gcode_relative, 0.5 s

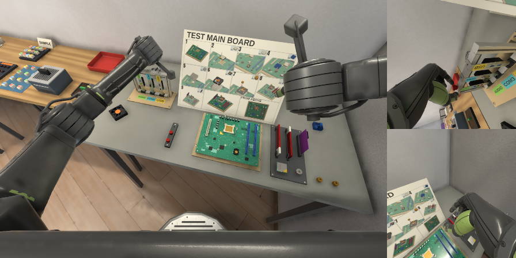R 420 -246 273, 56 9 -82, 24 -97 5, 19, tips 15 23 125, 15 70 125, 6 44 74, -10 40 66, -21 39 60. L 696 227 151, 18 68 -71, -97 25 -1, 11, tips 15 -28 125, 15 -66 126, 7 -44 74, -10 -40 66, -21 -39 59. Base. Head 0 56. Camera 95 -1 587, 56 0 -83, 0 -100 0

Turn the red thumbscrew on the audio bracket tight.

T2 G91 G1 X1.7 Y1.2 Z-2.1 A0.1 B0.6 C0.6 S11.3
